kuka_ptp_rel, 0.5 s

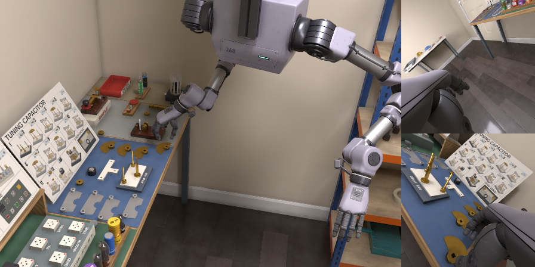R joints -62 -8 119 -53 -41 84, 96 -321 64, 2 -4 -100, 57 -82 4, 37, tips 15 20 125, 23 73 126, 5 73 125, -11 40 67, -27 38 60. L joints -46 62 117 12 -31 51, 328 449 126, 0 0 -100, -100 0 0, 96, tips 15 12 123, 26 -105 124, 5 -106 125, -16 -106 122, -40 -102 103. Torso joints 555. Base. Camera 1492 469 1158, -76 -34 -56, -43 90 4

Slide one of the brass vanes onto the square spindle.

R: PTP_REL {A1 2.78, A2 1.54, A3 -7.37, A4 -3.93, A5 1.85, A6 6.74}
R: GRIP(37.9)
L: PTP_REL {A1 0.03, A2 -0.05, A3 0.01, A4 0.04, A5 -0.03, A6 -0.08}
